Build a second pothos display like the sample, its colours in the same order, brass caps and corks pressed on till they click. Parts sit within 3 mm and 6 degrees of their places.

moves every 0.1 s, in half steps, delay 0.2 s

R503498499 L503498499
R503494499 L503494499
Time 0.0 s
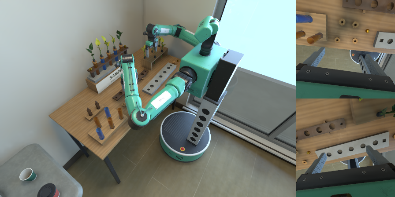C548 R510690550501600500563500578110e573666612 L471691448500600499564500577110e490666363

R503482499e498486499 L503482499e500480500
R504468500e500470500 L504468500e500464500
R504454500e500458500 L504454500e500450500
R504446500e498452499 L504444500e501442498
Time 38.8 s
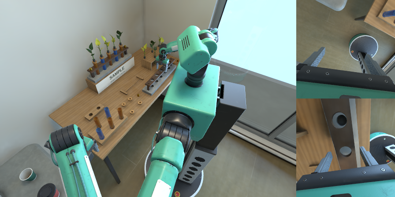C548 R533721537499600500585501447076e621636524 L441661305500600499536501593110e486635229

R435470432501476498464
R427488422501474498500
R426500419500474500500
R426506419499474502500
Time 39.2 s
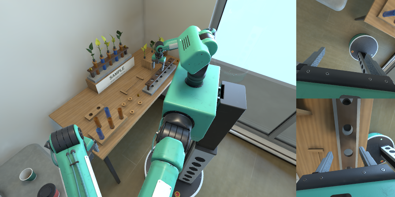C548 R521714523500600501592500461051e611638529 L441661305500600499536501593110e486635229

R426506419500474500500
R424506418500474500500
R424506418498474499500e390520527
R426508419498476499500
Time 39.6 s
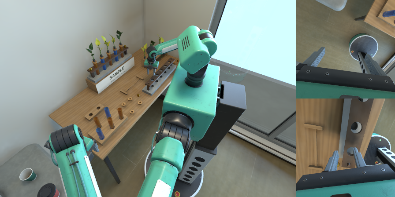C548 R505716506500600501598500479040e592643535 L441661305500600499536501593110e486635229

R427514422500476500500
R431528422499474502500
R439548432499474502500
R453572448500474500500
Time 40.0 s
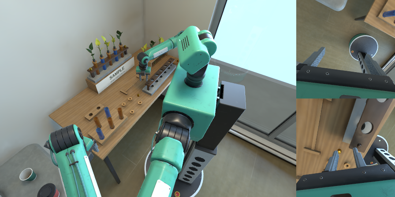C548 R490720489501600500600499498040e568648538 L440661305500600499536501593110e486635229

R469586463500476500500e429534488
R482588479499482502500
R492574490501486503500
R499556497499490502500
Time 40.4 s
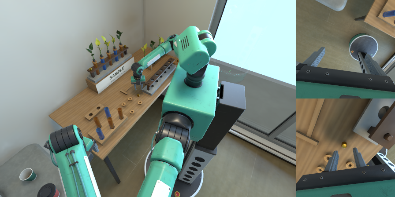C548 R482736481501600500599499514040e553655535 L440661304501600499536500593110e486635229

R501532498499494502500
hold
hold
R502498501
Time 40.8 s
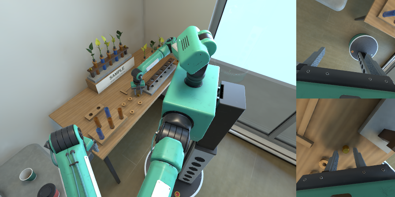C548 R481745480500600500598500520040e551659534 L441661305500600499536500593110e486636229

hold
R502506501
R503516502
R503524502
R503524502
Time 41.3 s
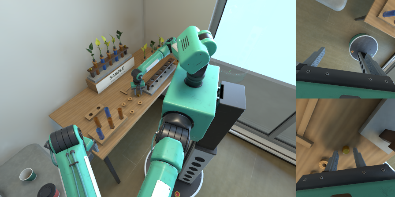C548 R481746480500600500598500519040e551659534 L441661304500600499536500593110e486635229

R503518499500500500460
R503510499
hold
hold
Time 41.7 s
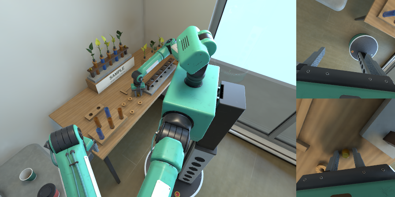C548 R481750480500600500598500519021e550661534 L441661305501600499536500593110e486635229

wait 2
R502480501500498500500
R504456500500496500500
R511424505500490500500
R521402509502486501500
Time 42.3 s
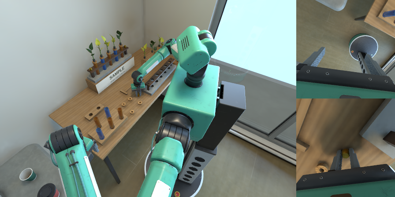C548 R481748480500600500598500520020e551659534 L440661305501600499536500593110e486635229

R535394515500484500500
R551400524500484500500e565450511
R567414533500484500500
R575430539500484500500
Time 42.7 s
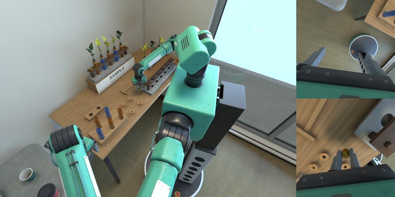C548 R487728483500600500595500530020e562650537 L441661304501600499536500593110e486636229

R572458537499484497500
R559486531499484497500
R536512518501488498500
R518526509500492500500
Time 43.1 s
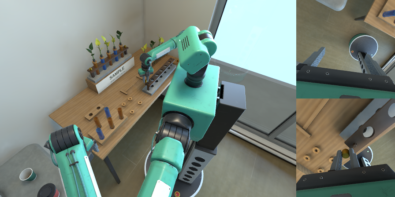C548 R501716491500600500591500541020e581644537 L441661305500600499536500593110e486635229

R505522503
hold
hold
hold
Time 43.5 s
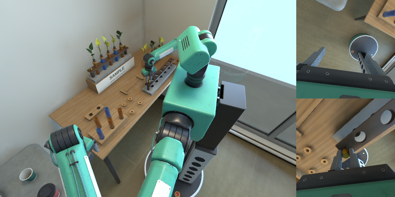C548 R504720493500600500589500546020e584645537 L440661305501600499536501593110e486635229

R503500499
R503504499
R502508501
R502508501
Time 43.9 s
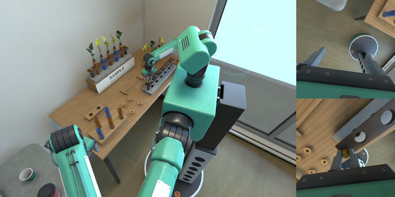C548 R504720493500600500589500546020e584645537 L441661305500600499536500593110e486635229

R503506499
R503506499
R503508499
R503510499
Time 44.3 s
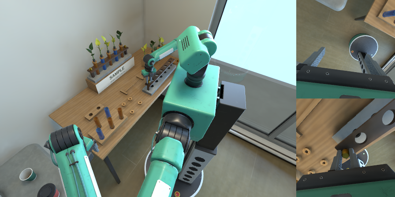C548 R504722493500600500589500546020e583645537 L441661305501600499536501593110e486635229

R503510499
R503508499
R502508501
R503510499
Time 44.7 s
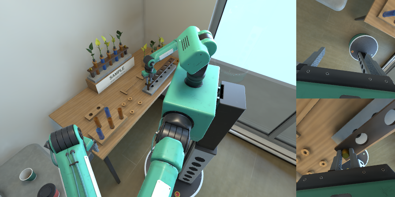C548 R504724493500600500589500546020e583646537 L441661305501600499536500593110e486635229

R503508499
R503504499
R503500502
R504498500
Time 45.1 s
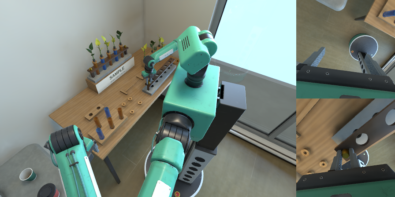C548 R504725493500600500589500546020e583646537 L441661304500600499536500593110e486635229

hold
hold
R503498499501500498520
hold
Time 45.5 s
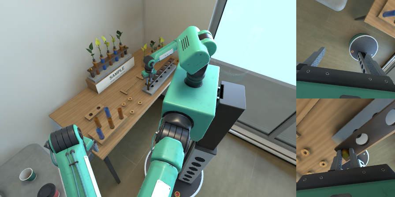C548 R504725493500600499589501546020e583646537 L441661305501600499536501593110e486635229

hold
hold
hold
R503488499
R503468499
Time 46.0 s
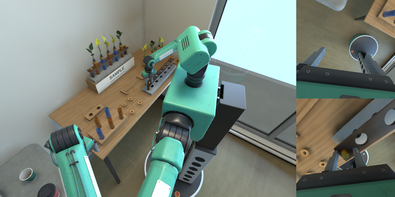C548 R504724493500600500589500546040e583646537 L441661305500600499536500593110e486635229

R506446506
R512432515500504500500
R529436536500506500500
R550452563500508500500
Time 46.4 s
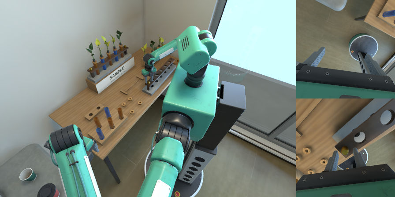C548 R505717494500600500589500545040e587644536 L441661305501600499536500593110e486635229

R564476582500510500500
R570494590500512500500
R569504592500512500500
R568508594500512500500e578492464
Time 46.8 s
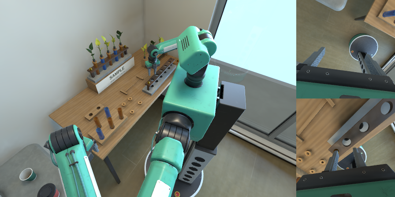C548 R514708507500600500592500540040e606640531 L441661305500600499536500593110e486635229

R568508594500512500500e570494464
R569508592502512501500e560496465
R569508592502512501500e552492467
R570508590501512498500e538496474
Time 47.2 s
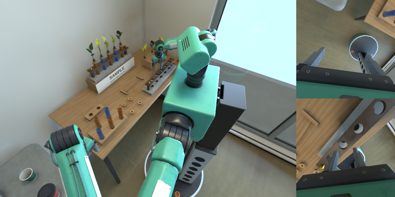C548 R528710528500600499595500531040e621638523 L441661305500600499536500593110e486635229

R569508592501510498500
R568508591502510501500
R569508592502512501500
R569506592501512498500e514502490
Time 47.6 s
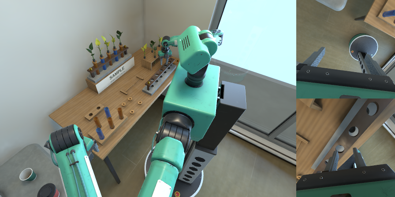C548 R542712548500600500597500524040e629636518 L441661305500600499536500593110e486635229

R569506592501512498500e505504496
R569508592500512500500e500502500
R570508590502512501500e499502502
R569508589503512499500e490504508
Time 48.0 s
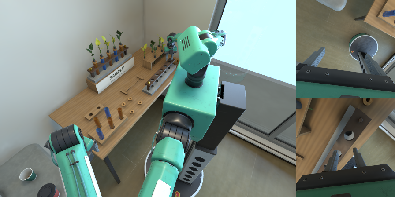C548 R556714567500600499599500515040e631636517 L441661305500600499536501593110e486635229

R568506591503512499500e485506512
R568506591501512498500e476508518
R567514588500512500500e468506524
R564528586500510500500e460508529
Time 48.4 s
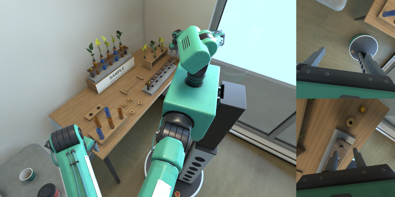C548 R570716587500600500600500506040e628638519 L441661305500600499536500593110e486635229

R558550576503510499500
R545572562503510499500
R531586544503508499500
R517590525
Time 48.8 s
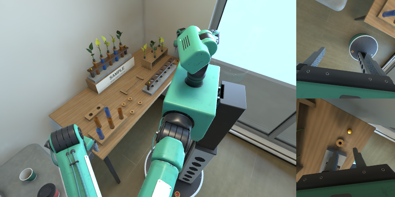C548 R582724605500600499600500498040e618640526 L441661305500600499536501593110e486635229

R510576511501504498500
R505554503501504498500
R501528498
R499510497
